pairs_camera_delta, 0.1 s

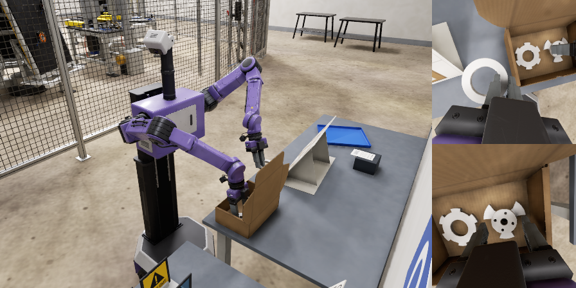R 108 290 1354, 17 92 35, -62 38 -69, 68. L 210 98 1490, 20 97 12, -87 23 -43, 17. Base. Camera 1733, 0 -88 -47

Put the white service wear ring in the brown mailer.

R: position x=-3 y=-59 z=-35 grip=-5 | L: position x=-22 y=+35 z=-38 rotation rx=+0.0 ry=+3.5 rz=+1.9 grip=-17 | base forward=+0 left=+0 turn_left=+0.0
